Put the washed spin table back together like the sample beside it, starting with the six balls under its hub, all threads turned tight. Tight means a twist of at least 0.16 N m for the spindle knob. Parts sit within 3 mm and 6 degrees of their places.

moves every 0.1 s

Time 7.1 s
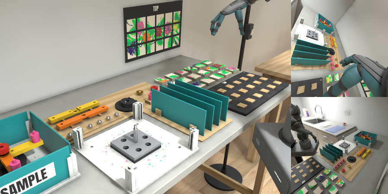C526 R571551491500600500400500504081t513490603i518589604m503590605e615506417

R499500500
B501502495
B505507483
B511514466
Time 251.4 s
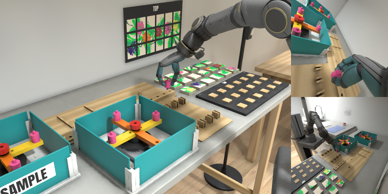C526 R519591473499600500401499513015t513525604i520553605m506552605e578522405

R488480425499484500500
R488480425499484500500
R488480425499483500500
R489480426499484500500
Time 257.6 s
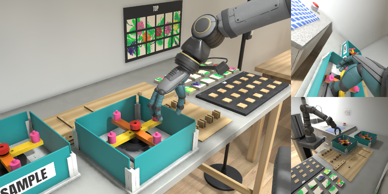C526 R514578397500600500408500460040t513513604i520566605m506565605e604507379

R523478495
hold
hold
hold
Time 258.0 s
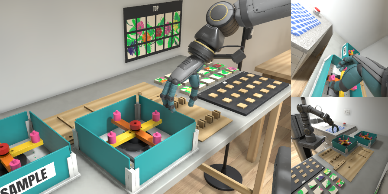C526 R520573396500600500408500460040t513513604i520566605m506565605e611507377

hold
hold
hold
hold
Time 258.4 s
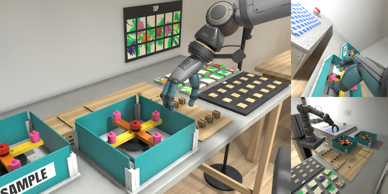C526 R520573396500600500408500460040t513513604i520566605m506565605e611507377

hold
hold
hold
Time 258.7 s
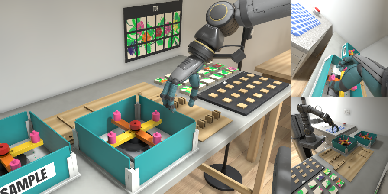C526 R520573396500600500408500460040t513513604i520566605m506565605e611507377

hold
hold
hold
hold
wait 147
done
